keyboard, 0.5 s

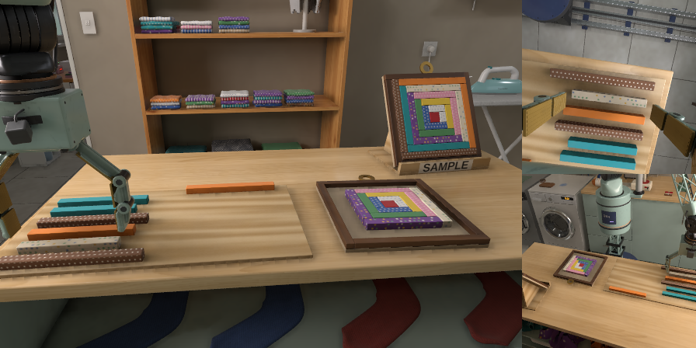R -341 330 512, 1 100 0, -100 1 -9, 176. Base. Camera 371, 0 40 92, 100 0 0

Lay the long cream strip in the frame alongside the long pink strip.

> f21 s1
